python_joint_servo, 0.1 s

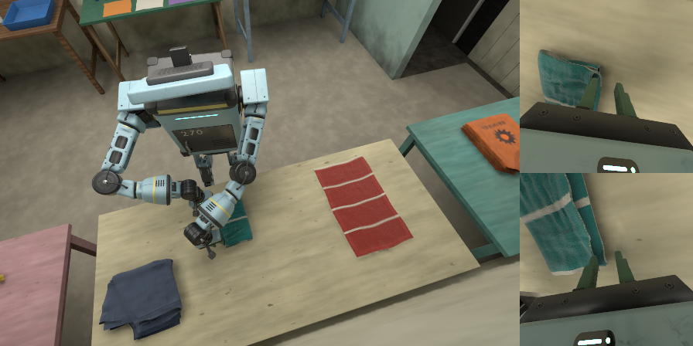R joints 87 26 -111 113 -117 57 -95, 329 -34 844, 2 25 -97, 17 -95 -24, 31. L joints 73 -12 -68 39 43 -96 57, 518 0 849, -4 25 -97, 16 -95 -25, 31. Torso joints 502. Base. Camera 838 208 2000, -50 2 -86, 11 99 -4
right.servo_j([1.514, 0.458, -1.936, 1.980, -2.036, 0.991, -1.657])
right.gripper.move(0.031)
left.servo_j([1.266, -0.207, -1.187, 0.678, 0.758, -1.678, 0.992])
left.gripper.move(0.031)
torso.move(0.502)
base.move(0.000, 0.000, 0.000)

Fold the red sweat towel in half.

right.servo_j([1.541, 0.427, -1.946, 1.995, -2.033, 1.069, -1.617])
left.servo_j([1.243, -0.153, -1.159, 0.796, 0.770, -1.675, 1.022])
